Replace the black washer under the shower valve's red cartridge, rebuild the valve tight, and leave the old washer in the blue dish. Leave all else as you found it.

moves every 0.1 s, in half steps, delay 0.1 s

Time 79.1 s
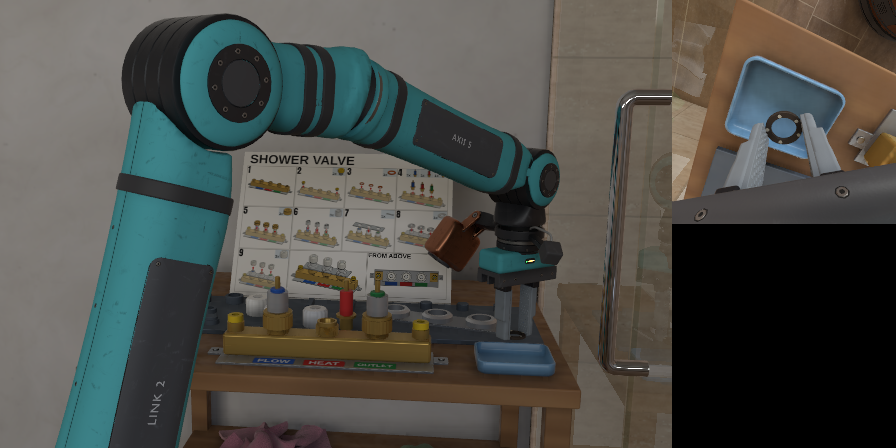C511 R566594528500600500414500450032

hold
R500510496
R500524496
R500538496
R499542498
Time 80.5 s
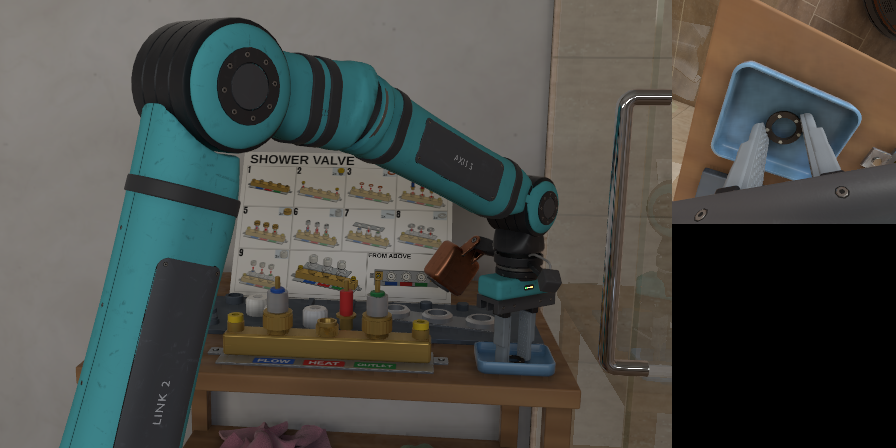C511 R566604528500600500414500449034

hold
R499496498
R499490498
R497482499
R492470505
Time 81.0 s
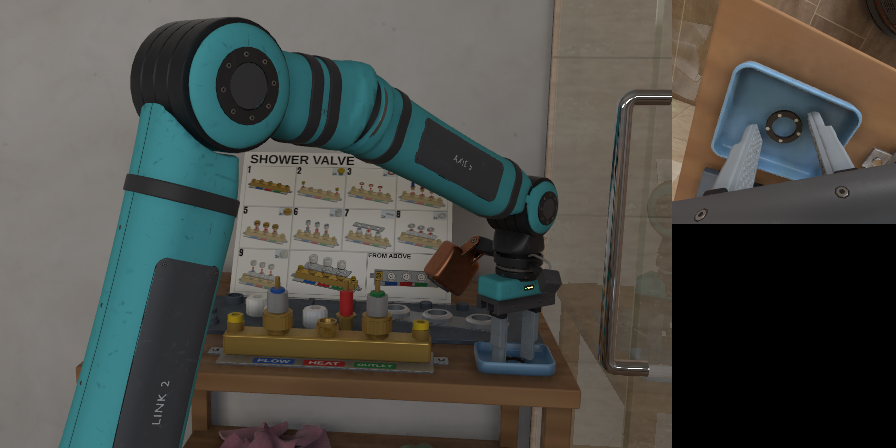C511 R566604528500600500414500449045

R484460515
R460458542
R438464567500498500500
R417478590500492500500
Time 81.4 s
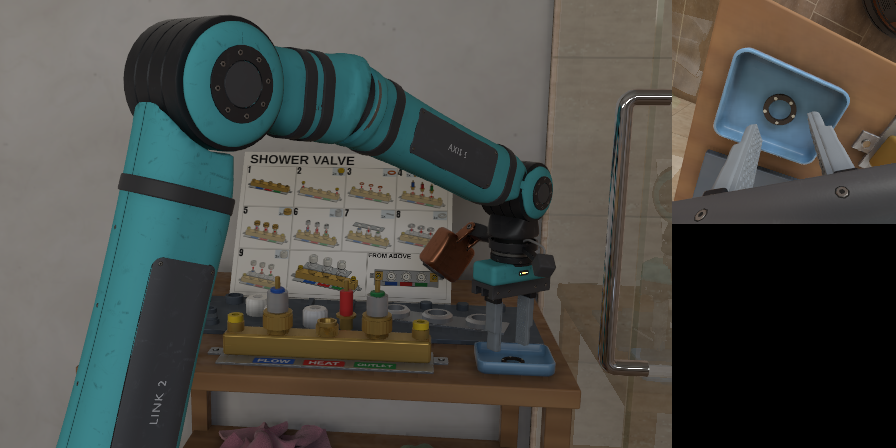C511 R563598531500600500414500449045

R406490599500484500500
R401496602500474500500
R399496599501468502500
R399492595501462502500
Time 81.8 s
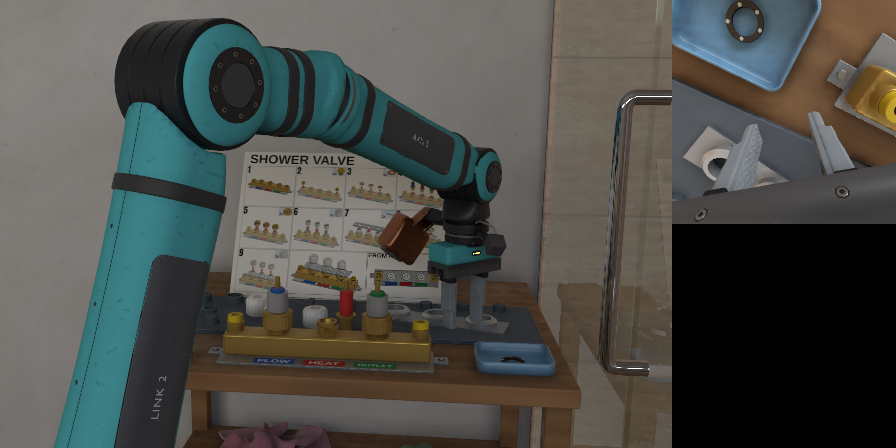C511 R547596548501600500418500442045

R397488591501460502500
R395482588501460502500
R391478583501460502500
R389474575501458502500
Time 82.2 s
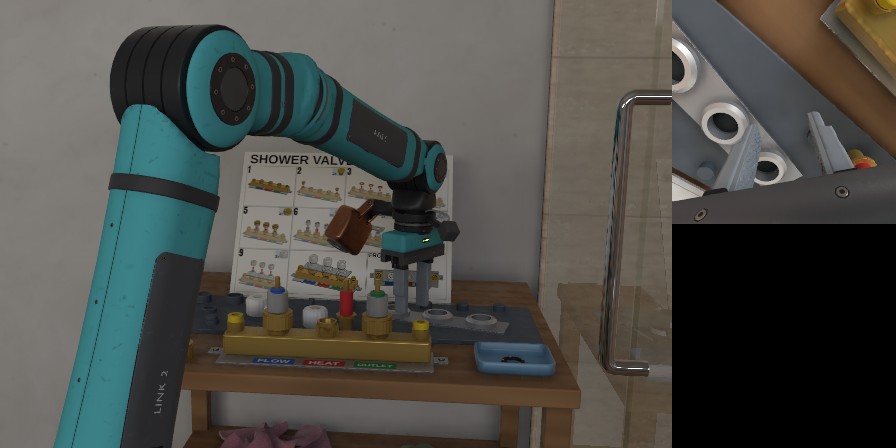C511 R529594565500600500434500425045

R385474568502458499500
R376478555500458500500
R370482542501460502500
R366488523501460502500
